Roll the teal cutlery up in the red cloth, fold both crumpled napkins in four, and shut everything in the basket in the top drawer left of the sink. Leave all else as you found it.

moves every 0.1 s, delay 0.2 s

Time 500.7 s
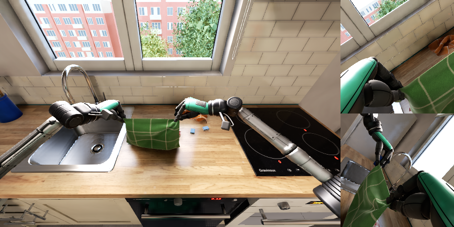C540 R508595351441579516424438520000t516547624i528551626m504549627r487547622l473549610e598581270 L448594350523593528485532407000t513460626i520449626m503450626r488453622l472451610e387579245 E500539

R500517481 L500516480500500500500
R500517480e509502486 L500516481
R500516480 L500517480
R500516480 L500516480
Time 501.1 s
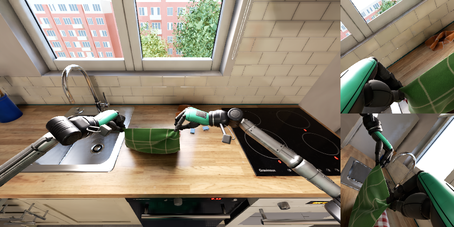C540 R508602343441579516424438520000t516547624i528551626m504549627r487547622l473549610e601583264 L448601342522593529485533407000t513460626i520449626m503450626r488453622l472451610e384578237 E500539

R500516480 L500516480499500500500
R500516480 L500516481498500500500
R501516481 L500516481497500500500
R501516481 L500516481
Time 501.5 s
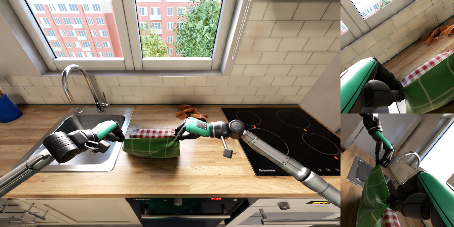C540 R508609335441579516424438520000t516547624i528551626m504549627r487547622l473549610e604584258 L448608334522593529485533407000t513460626i520449626m503450626r488453622l472451610e383577229 E500539

R500516480 L500516480498501501500
R500516480 L500516480497500501500
R500516480 L500515481497500501500
R500515481 L500515482
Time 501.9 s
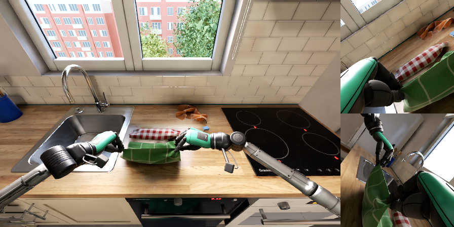C540 R508615327441579516424439520000t516547624i528551626m504549627r487547622l473549610e606586251 L448614326522594526485530406000t513460626i520449626m503450626r488453622l472451610e382576222 E500539

R500513483 L500514483498500500500
R500510487 L500511487498500500500
R500507492 L500507491
R500504496
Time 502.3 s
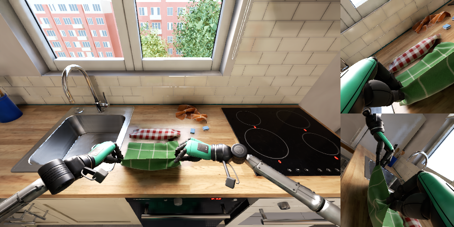C540 R508622319441579516424439520000t516547624i528551626m504549627r487547622l473549610e608587245 L448621319522595523485527405000t513460626i520449626m503450626r488453622l472451610e383575216 E500539

hold
hold
hold
hold
